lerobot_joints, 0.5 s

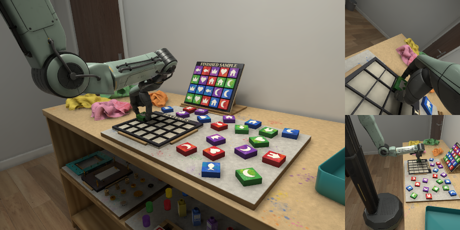R joints -1 9 86 43 -88 -89, 526 158 53, 10 11 -99, -1 99 11, 25, tips 20 26 148, 20 86 150, 8 53 80, -13 50 71. Torso joints 798. Base. Camera -26 -542 348, 68 65 -33, 68 -73 -5
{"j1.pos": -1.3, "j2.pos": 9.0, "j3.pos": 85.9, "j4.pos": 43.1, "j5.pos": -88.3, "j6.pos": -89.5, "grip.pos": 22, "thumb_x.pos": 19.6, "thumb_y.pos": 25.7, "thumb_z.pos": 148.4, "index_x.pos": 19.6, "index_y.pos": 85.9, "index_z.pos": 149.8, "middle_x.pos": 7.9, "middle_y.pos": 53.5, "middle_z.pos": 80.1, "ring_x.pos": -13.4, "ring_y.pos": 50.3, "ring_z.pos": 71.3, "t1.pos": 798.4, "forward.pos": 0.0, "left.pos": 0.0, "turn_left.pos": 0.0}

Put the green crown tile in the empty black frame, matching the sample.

{"j1.pos": -2.9, "j2.pos": 12.1, "j3.pos": 82.2, "j4.pos": 40.2, "j5.pos": -91.0, "j6.pos": -85.9, "grip.pos": 9, "thumb_x.pos": 19.8, "thumb_y.pos": 30.0, "thumb_z.pos": 147.8, "index_x.pos": 20.2, "index_y.pos": 80.7, "index_z.pos": 149.1, "middle_x.pos": 7.9, "middle_y.pos": 53.5, "middle_z.pos": 80.0, "ring_x.pos": -13.4, "ring_y.pos": 50.3, "ring_z.pos": 71.2, "t1.pos": 798.3, "forward.pos": 0.0, "left.pos": 0.0, "turn_left.pos": 0.0}
